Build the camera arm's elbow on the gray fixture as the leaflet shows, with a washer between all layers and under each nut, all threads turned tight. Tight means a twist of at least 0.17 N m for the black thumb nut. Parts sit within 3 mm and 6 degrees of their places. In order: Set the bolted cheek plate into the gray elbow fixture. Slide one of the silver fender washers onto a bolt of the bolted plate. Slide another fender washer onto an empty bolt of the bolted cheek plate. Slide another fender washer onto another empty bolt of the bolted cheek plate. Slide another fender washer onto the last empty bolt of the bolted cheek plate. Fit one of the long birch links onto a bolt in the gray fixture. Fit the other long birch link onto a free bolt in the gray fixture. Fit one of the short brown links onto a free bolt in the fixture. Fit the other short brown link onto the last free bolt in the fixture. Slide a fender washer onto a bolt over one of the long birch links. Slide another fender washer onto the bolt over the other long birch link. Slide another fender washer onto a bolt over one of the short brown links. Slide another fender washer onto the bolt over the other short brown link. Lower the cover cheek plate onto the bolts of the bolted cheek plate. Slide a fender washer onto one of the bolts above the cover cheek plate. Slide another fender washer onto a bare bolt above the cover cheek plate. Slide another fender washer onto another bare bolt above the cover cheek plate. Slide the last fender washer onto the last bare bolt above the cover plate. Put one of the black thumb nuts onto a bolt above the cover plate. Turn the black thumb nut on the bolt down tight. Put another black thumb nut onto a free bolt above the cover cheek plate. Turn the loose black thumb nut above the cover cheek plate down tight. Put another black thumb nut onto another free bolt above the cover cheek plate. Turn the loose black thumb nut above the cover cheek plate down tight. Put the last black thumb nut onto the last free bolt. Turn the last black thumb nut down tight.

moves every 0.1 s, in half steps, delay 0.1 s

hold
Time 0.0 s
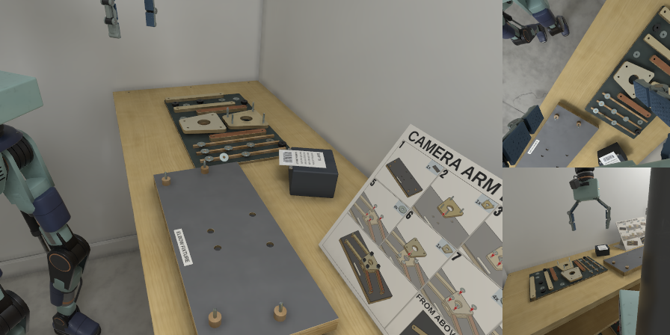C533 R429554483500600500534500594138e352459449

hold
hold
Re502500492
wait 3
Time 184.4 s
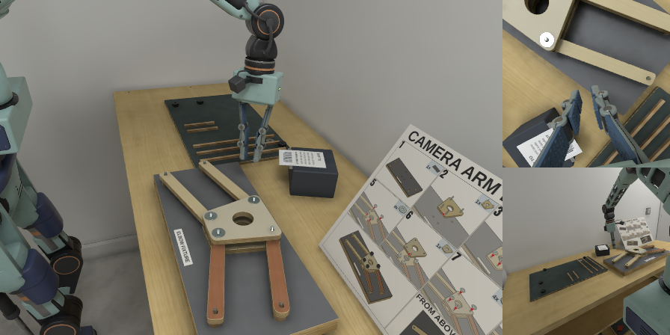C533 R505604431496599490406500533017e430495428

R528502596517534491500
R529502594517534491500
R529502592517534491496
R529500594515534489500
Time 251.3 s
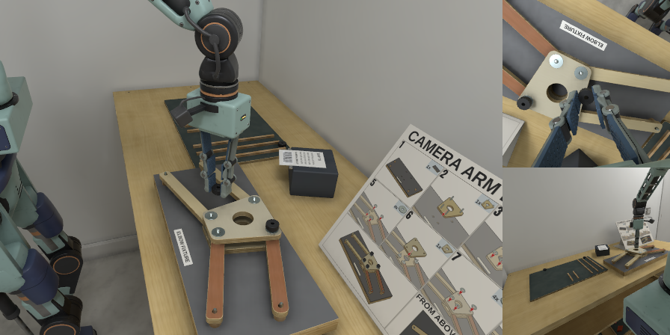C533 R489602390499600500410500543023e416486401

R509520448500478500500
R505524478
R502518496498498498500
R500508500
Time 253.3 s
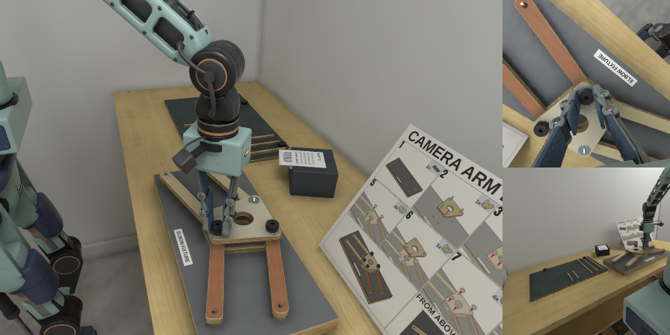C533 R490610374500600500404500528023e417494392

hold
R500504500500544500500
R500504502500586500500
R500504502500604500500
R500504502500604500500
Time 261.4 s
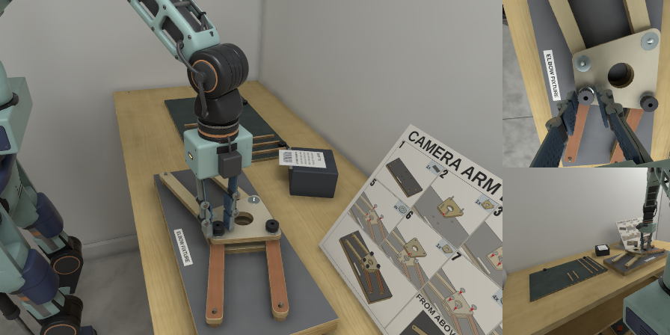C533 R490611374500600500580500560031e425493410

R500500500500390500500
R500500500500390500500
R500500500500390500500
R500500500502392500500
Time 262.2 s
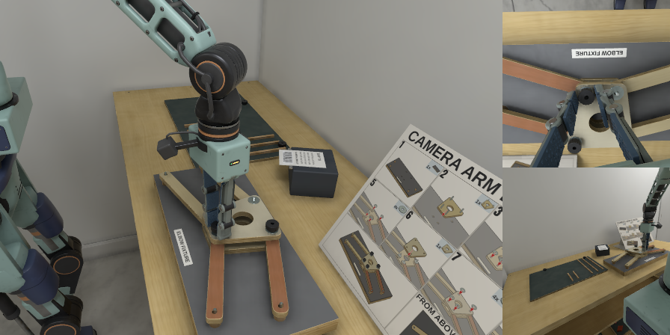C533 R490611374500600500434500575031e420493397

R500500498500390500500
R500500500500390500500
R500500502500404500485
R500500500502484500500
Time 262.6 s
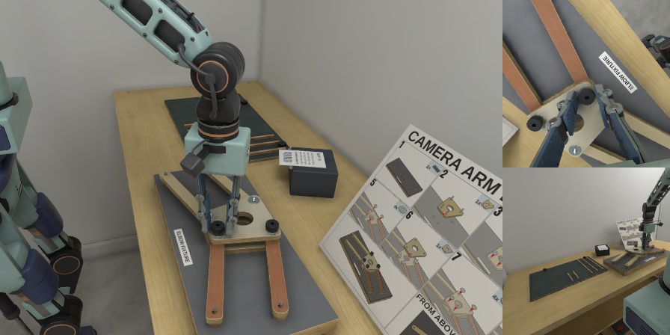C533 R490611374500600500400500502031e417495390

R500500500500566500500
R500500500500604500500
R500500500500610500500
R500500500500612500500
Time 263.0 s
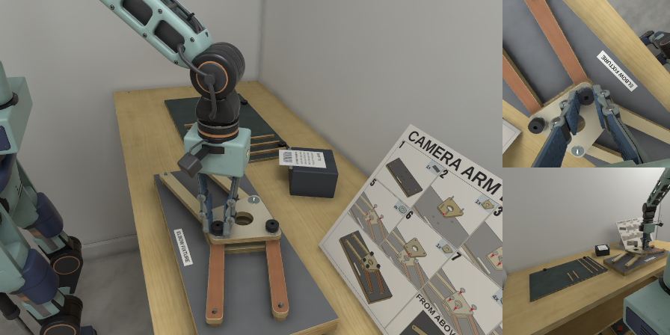C533 R490611374500600500404500528023e418494392

R500500500498612502500
R502500500500612502500
R502500500500612502500
R500500500500612500500
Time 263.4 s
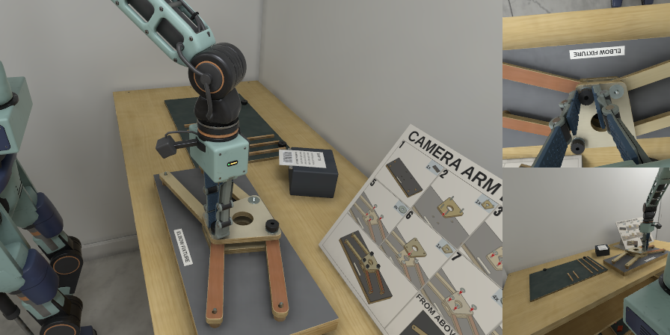C533 R490611374500600500456500590023e420493399

R500500500500612502500
R500500500500612502500
R500500502500610502500
R500500502498610500500
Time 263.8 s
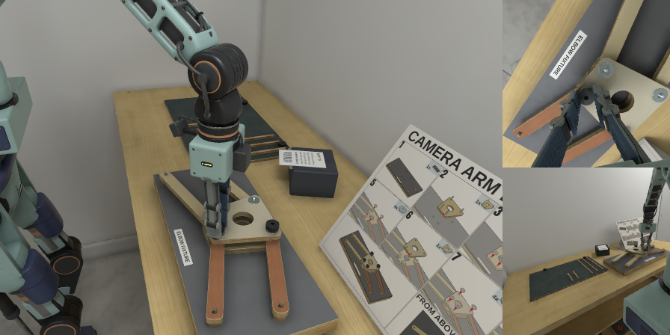C533 R490611374500600500538500592023e424493405

R500502500498610502500
R500502500500612502500
R500500500500612502500
R502500500498612502500
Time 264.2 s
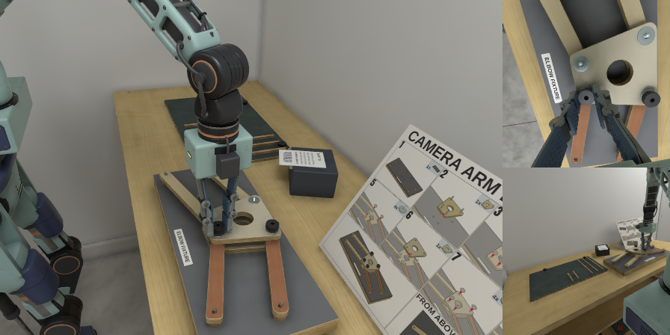C533 R490611374500600500594500534023e427494412

R502502500498610502500
R500502500498610500500e511508525
R500502500498610500500
R500500500500610502500
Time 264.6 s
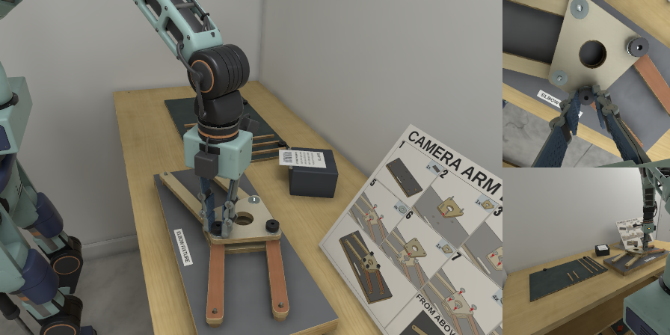C533 R490611374500600500588500453023e429496418

R500500500500604502500
R500502500500566502500
R500500500500522500500
R500500500500504500500
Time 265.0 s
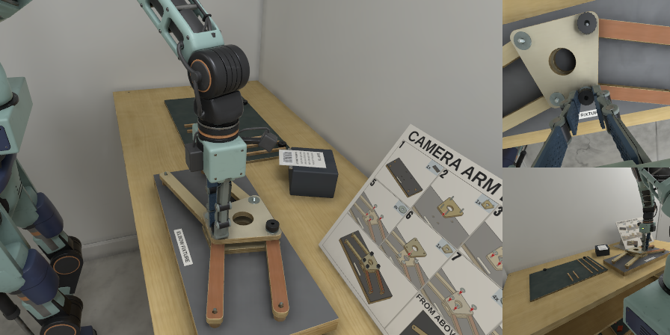C533 R490611374500600500538500407023e432498423

hold
hold
R500500500500456500510
R500500500500412500507
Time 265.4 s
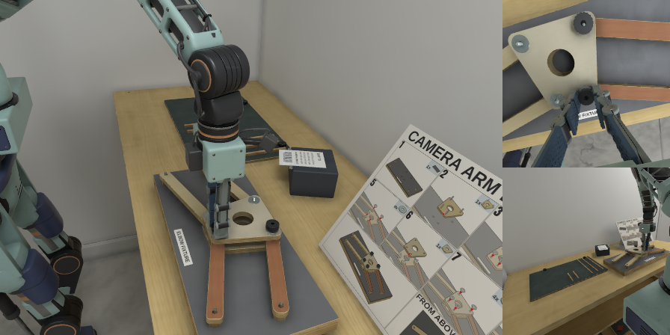C533 R490611374500600500536500407023e432498424

R500500500500398500500
R500500500500398500500
R500500500500396500500
R500500500502396500500
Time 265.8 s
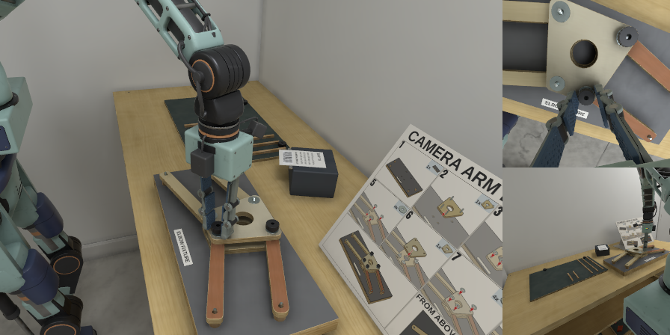C533 R490611374500600500588500452030e429496419

R500500500502396500500
R500500500500398498500
R500498500500398498500
R498498500500398500500
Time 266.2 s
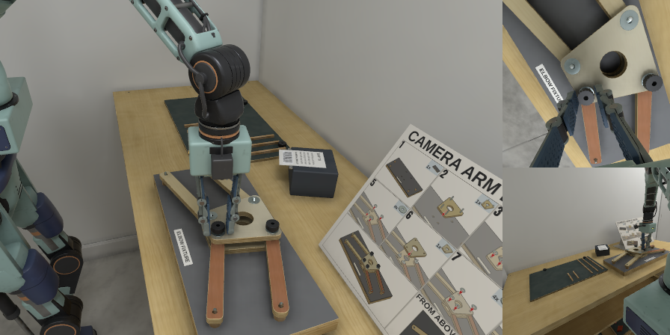C533 R490611374500600500596500528030e427494412

R500500500502398500500
R500502500502396500500
R500500500500396500500
R500500500500398500500
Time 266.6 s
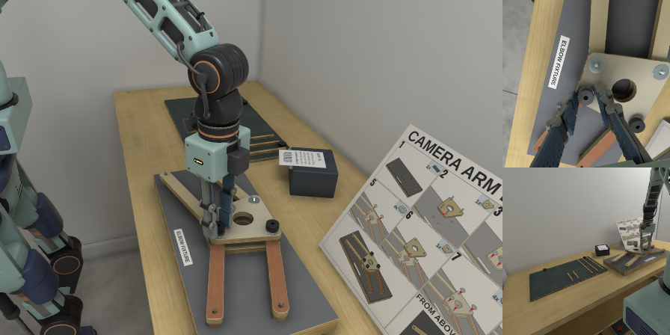C533 R490611374500600500549500587030e424493406

R500500500500398500500
R500500498500398500500
R500500500502396500500
R498500500502396500500
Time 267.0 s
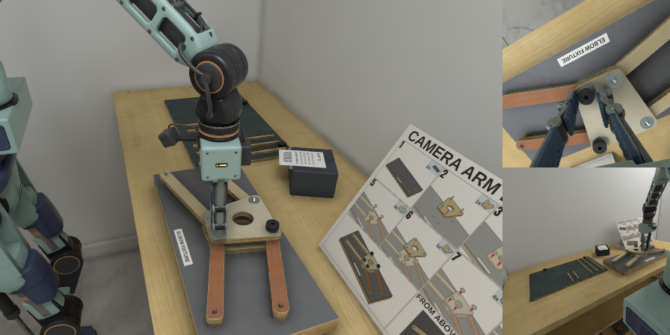C533 R490611374500600500474500597030e421493400

R498500500500396498500
R500500500500398498500
R500500500500398500500
R500500500500396500500
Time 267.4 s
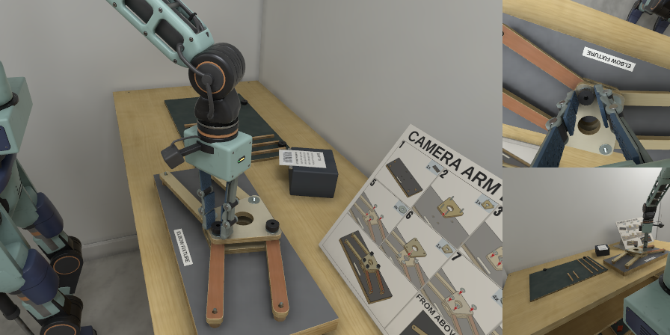C533 R490611374500600500414500551030e419494394

R500500500500396500500
R500500500500412500485
R502500500502486500500
R500500500500566500500
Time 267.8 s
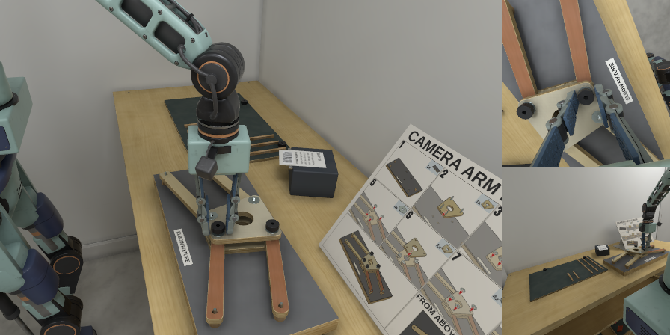C533 R490611374500600500402500480030e416496389

R500500502500606500500
R500500500500612500500e511492525
R500500500500612500500
R500500500500612502504
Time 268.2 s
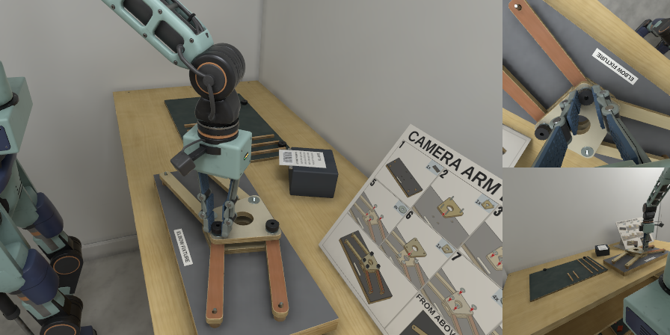C533 R490611374500600500409500542022e418494393

R500500500500612502500
R500500500498610502500
R500500500498612502500
R500500500500612502500
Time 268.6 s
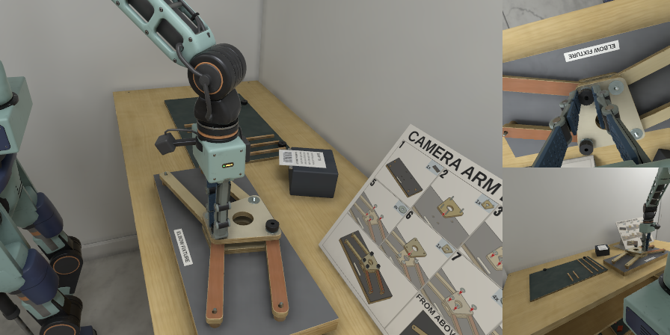C533 R490611374500600500470500596022e421493400

R500500500498612500500
R502500500498610500500
R502500500498610502500
R502500500500612502500
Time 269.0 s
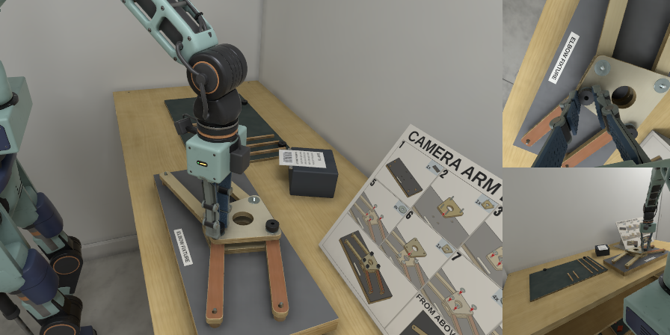C533 R490611374500600500551500586023e424493406

R500502500500610500500
R500500500498612500500
R500500500498612502500
R500500500500612502500
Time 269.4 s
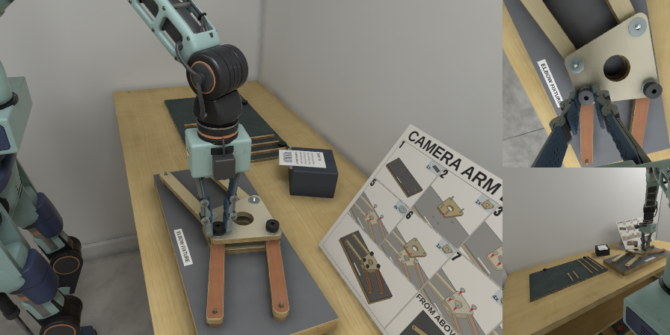C533 R490611374501600500598499520022e427494413

R500502500500610502500
R500500500500610502500
R500500500498612502500
R500502500498612502500
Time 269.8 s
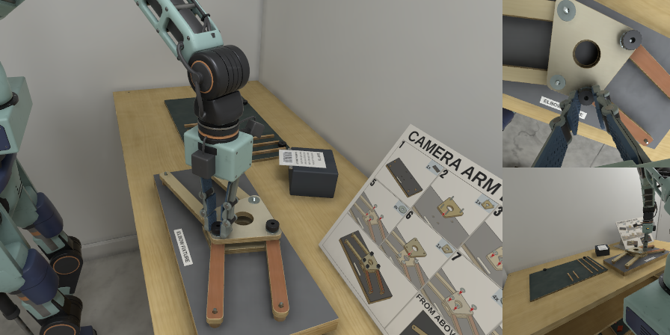C533 R490611374500600500580500441022e430497420

R500500500500610500500
R500500500500604500500
R500500500500564502500
R500500500500522502500
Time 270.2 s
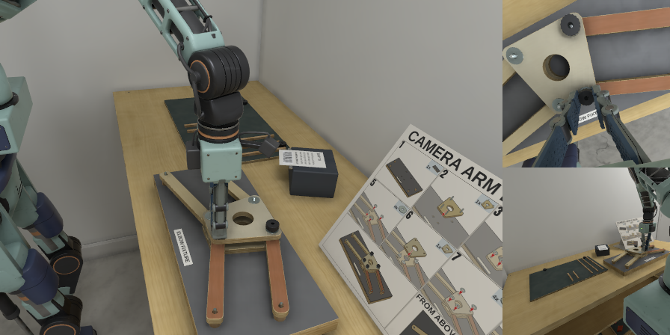C533 R490611374501600500511500401022e433500426

hold
hold
R500500500500454500510
R500500500500410500508
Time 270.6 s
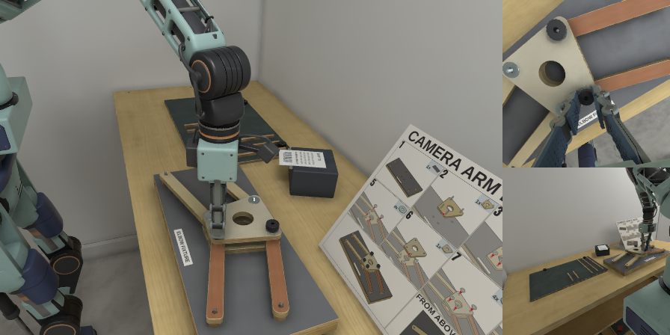C533 R490611374500600501502501400022e433501427

R500500500500392498500
R500498500500390498500
R498500500500392500500
R500500500500392500500
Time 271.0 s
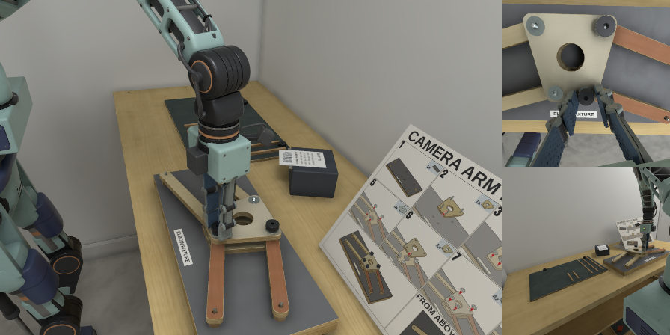C533 R490611374500600500569500427030e431497422

R500500500500392500500
R498500500502392500500e482488463
R500500500502390500500
R500500498500390498500
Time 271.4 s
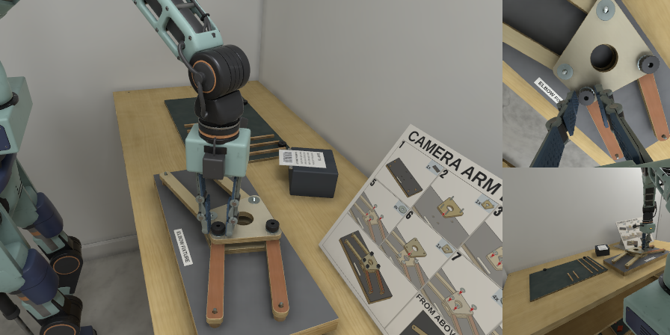C533 R490611374500600500600500500030e428495415

R500500500500392498500
R498498502500392500500
R500500500500392500500
R500500500502392500500
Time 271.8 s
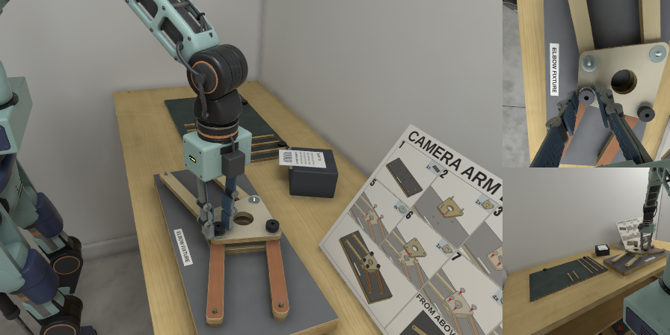C533 R490611374500600500568500573030e425493408

R500500500502392500500
R500500500500390500500
R500500500500392500500
R500500500500392500500
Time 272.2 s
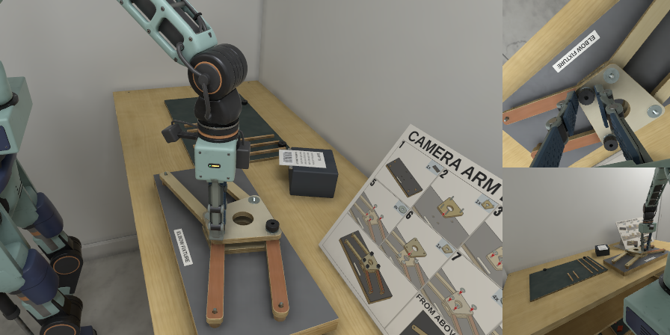C533 R490611374500600500494500600030e422493402

R500500500500392500500
R500500500502392500500
R500500500502392500500
R500500498500392498500
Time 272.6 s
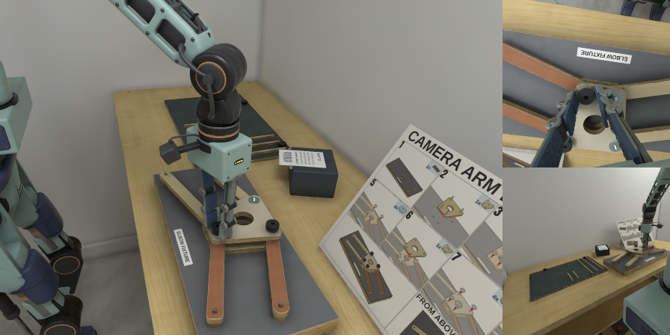C533 R490611374500600500423500564030e419494395

R500500500500392498500
R500500500500406500485
R500500500500482500500
R500500502500566500500
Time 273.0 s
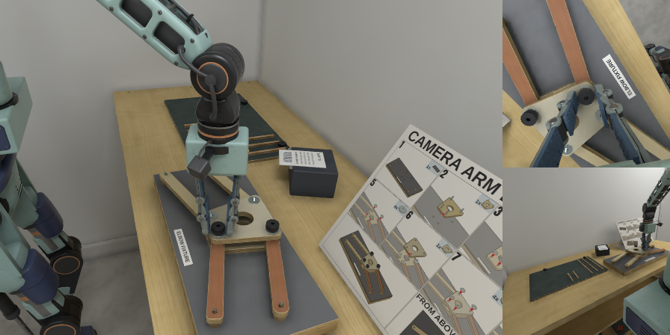C533 R490611374500600500400500492030e417496389

R500500502500604500500
R500500502500612500500
R500500500500612500500
R500500500500612502500
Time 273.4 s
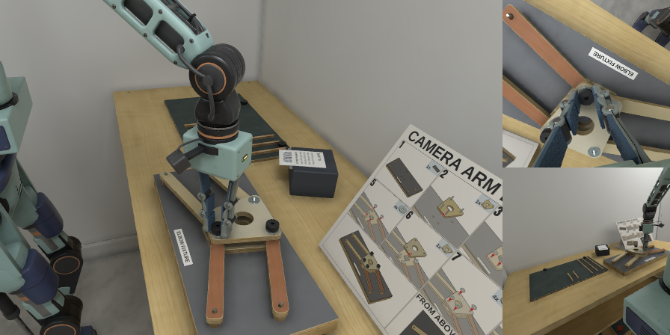C533 R490611374500600500415500552023e419494394

R500500500500610502500
R500500500500612502500e512498527
R502500500500612502500
R502500500500612502500
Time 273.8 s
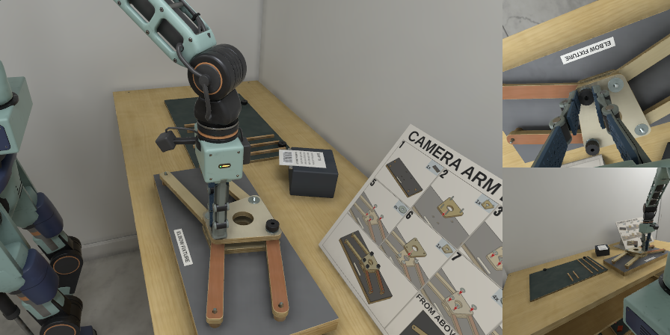C533 R490611374500600500481500598023e421493401

R502500500498610500500
R500500500498612500500
R500500500498610502500
R500500500498612502500
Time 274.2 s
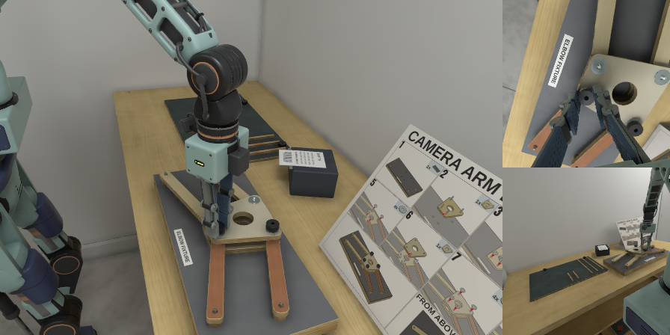C533 R490611374500600501560499580023e424493407

R500502500500612502500
R500502498500612502500
R500500498498612502500
R500500500498610502500
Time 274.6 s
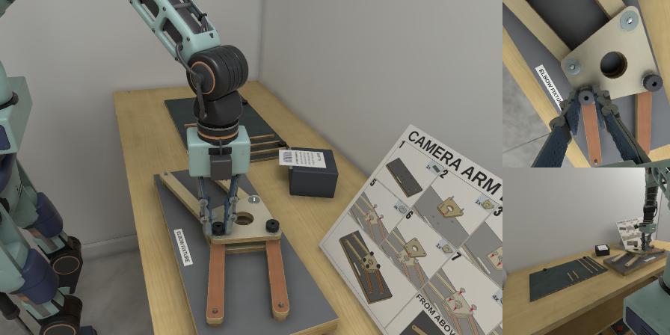C533 R490611374501600501600499508023e427495414

R500502500498610502500
R500502500500612502500
R500500500500612502500
R500500500500604502500
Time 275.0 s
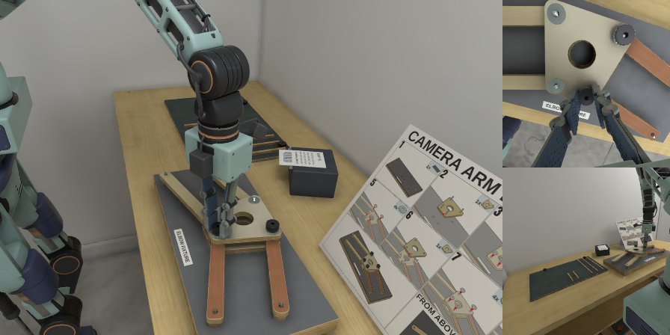C533 R490611374500600500573500432023e430497421

R500500500500564502500
hold
R500500500500504500500
hold
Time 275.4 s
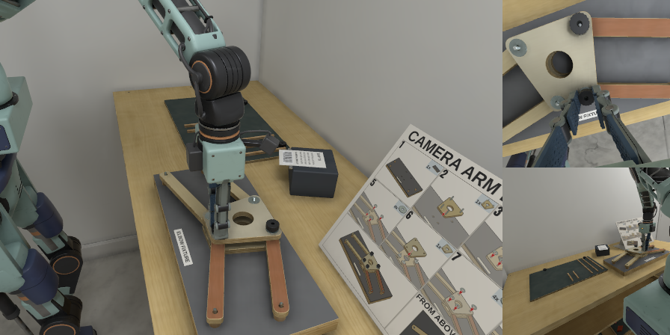C533 R490611374500600500531500405023e432499425

R500500500500492500510
R500500500500454500507
R500500500500416500500
R500500500500398500500
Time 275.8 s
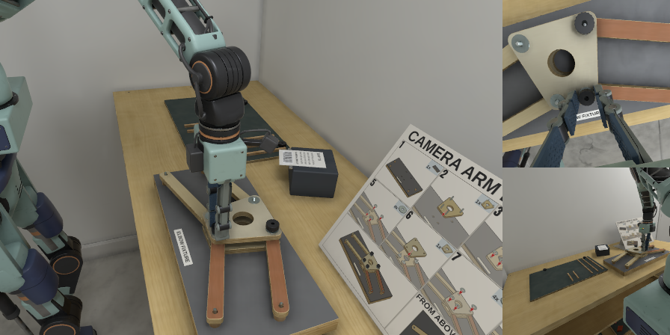C533 R490611374500600500544500410030e432499424

R498500500500396498500
R500498500502394498500
R498500500502392500500
R500500500500394500500
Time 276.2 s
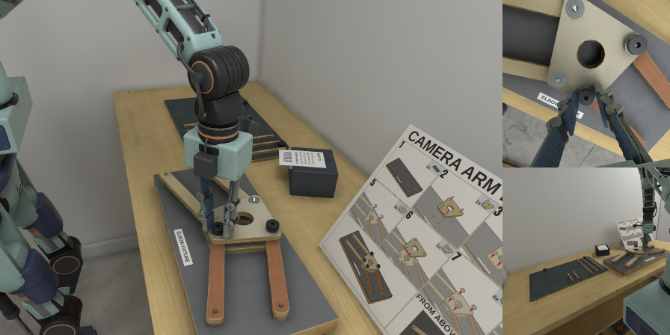C533 R490611374500600500595500467030e429496418

R500500500500394500500
R500500500500396500500
R500500500500394500500
R500500500502394500500
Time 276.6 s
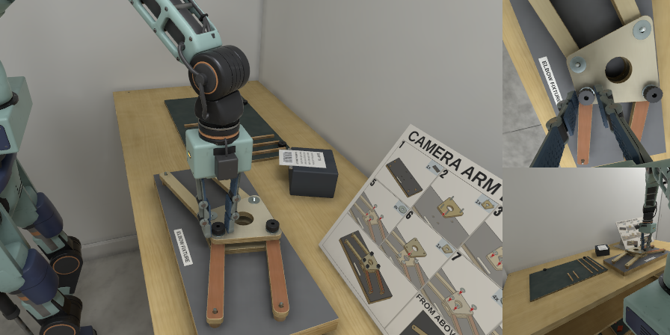C533 R490611374500600500590500545030e427494412

R500498500502396500500e482496463
R500500500500394498500
R500500500500394498500
R498500500502396500500
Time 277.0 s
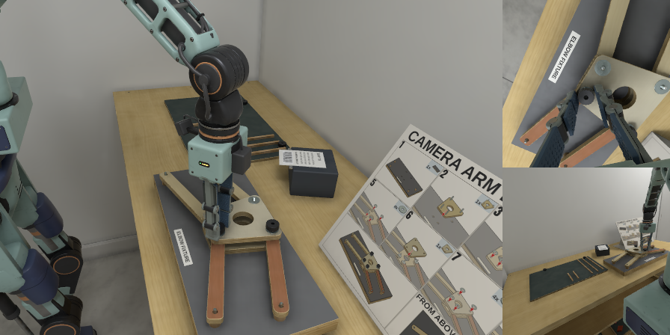C533 R490611374500600500530500595030e423493404

R500500500502394500500
R500500500500394500500
R500500500500394500500
R500500500500396500500
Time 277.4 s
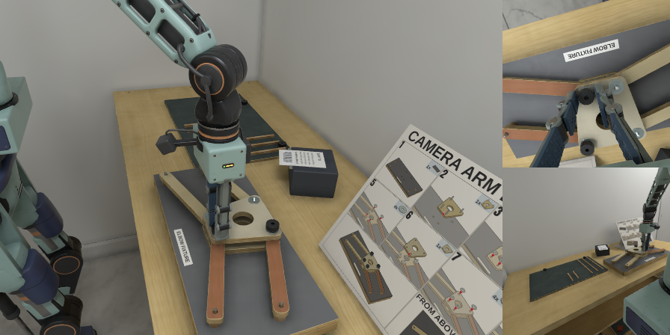C533 R490611374500600500453500588030e420494398

R500500500500394498500
R500500500500394498500
R500500500500408500486
R500500500500482502500
